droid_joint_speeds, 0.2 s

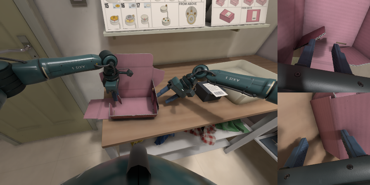R joints 82 50 -94 89 -56 56 -157, 496 -133 74, -2 69 -73, -3 73 69, 67. L joints 91 30 -96 88 -90 84 -30, 505 121 80, 2 0 -100, -100 -2 -2, 35. Torso joints 299. Base. Head 0 43. Camera 111 -1 472, 73 0 -68, 0 -100 0

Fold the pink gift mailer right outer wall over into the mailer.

[0.18, -0.32, -0.15, 0.15, -0.36, -0.15, 0.61, 0.42, -0.02, -0.03, 0.00, -0.10, 0.00, -0.01, -0.07, 0.69, -0.001, 0.000, 0.000, 0.00, 0.00, 0.00]
